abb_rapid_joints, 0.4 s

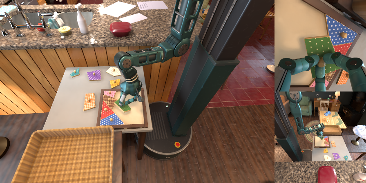R joints -21 -7 103 17 -111 28, 332 127 829, 34 12 -93, 94 -12 33, 9, tips 0 -11 152, 13 7 152, -11 6 152. Torso joints 782. Base. Camera 310 537 1414, -7 -63 -77, -100 9 2
MoveAbsJ [-21.0,-7.0,103.3,17.2,-110.9,27.8], vmax, fine, tool0;
g_MoveTo 8.7;
Set_thumb [0.0,-10.9,151.8];
Set_index [12.9,7.4,151.6];
Set_middle [-10.6,6.1,152.0];
Set_torso [782.1];
Set_base [0.0,0.0,0.0];

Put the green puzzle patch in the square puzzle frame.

MoveAbsJ [-24.5,-3.6,96.0,35.7,-111.3,60.7], vmax, fine, tool0;
g_MoveTo 0.0;
Set_thumb [0.0,3.7,144.0];
Set_index [-6.4,-3.2,139.4];
Set_middle [9.4,-3.9,139.0];
